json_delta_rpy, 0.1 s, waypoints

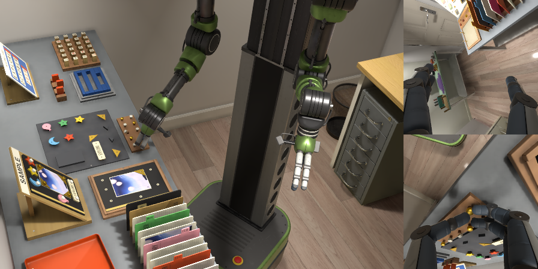R 302 -293 11, 8 -29 -95, 95 32 -2, 2, tips 0 -10 129, 12 11 131, -12 7 130. L 404 374 340, 69 32 -65, -59 -28 -76, 126, tips 0 75 145, 12 -74 147, -12 -74 147. Base. Camera 1414 688 1434, -62 -40 -68, -60 80 8

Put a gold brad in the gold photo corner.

{"right": {"position": {"x": 0.0, "y": 0.0, "z": 4.0}, "rotation": {"roll": 0.0, "pitch": 0.0, "yaw": -0.5}, "grip": 0.00, "thumb": {"thumb_x": 0.0, "thumb_y": 2.3, "thumb_z": -1.0}, "index": {"index_x": 0.0, "index_y": -3.3, "index_z": -1.5}, "middle": {"middle_x": 0.0, "middle_y": 0.0, "middle_z": -0.1}}, "left": {"position": {"x": 0.7, "y": -0.3, "z": -0.1}, "rotation": {"roll": 0.1, "pitch": 0.6, "yaw": -0.1}}, "base": {"forward": -0.6, "left": -0.1, "turn_left": 0.0}}
